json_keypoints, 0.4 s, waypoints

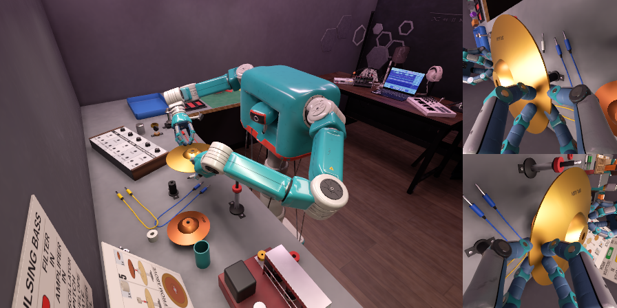R 450 -15 230, 3 75 -66, 72 44 54, 17, tips 0 -18 125, 11 0 121, 0 12 122, -17 0 125. L 452 163 230, -1 -76 -65, -70 46 -54, 19, tips 0 18 123, 15 0 122, 0 -15 121, -15 0 122. Base. Camera 646 814 725, -36 -76 -55, -90 43 0
{"right": {"points": [446.3, -105.9, 309.1, 436.6, -23.6, 220.3, 463.5, -7.2, 240.5], "thumb": [0.0, -18.4, 124.6], "index": [11.2, 0.0, 121.2], "middle": [0.0, 12.5, 122.4], "ring": [-16.7, 0.0, 124.8]}, "left": {"points": [453.2, 254.2, 307.4, 438.8, 171.6, 219.3, 466.0, 153.6, 240.4], "thumb": [0.0, 17.5, 123.1], "index": [14.9, 0.0, 121.7], "middle": [0.0, -14.7, 121.2], "ring": [-15.3, 0.0, 122.2]}, "base": [0.0, 0.0, 0.000]}

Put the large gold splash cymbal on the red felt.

{"right": {"points": [385.0, -37.0, 301.3, 379.3, 47.0, 215.0, 395.4, 57.4, 227.0], "thumb": [-1.0, -1.3, 116.4], "index": [6.3, -5.0, 119.2], "middle": [-5.0, 4.4, 118.5], "ring": [7.3, -4.0, 110.8]}, "left": {"points": [386.0, 316.9, 299.2, 377.8, 232.4, 213.5, 394.7, 221.3, 226.1], "thumb": [0.0, 4.7, 117.0], "index": [5.9, 4.0, 117.6], "middle": [-3.0, -6.8, 118.3], "ring": [-0.3, 4.0, 113.3]}}
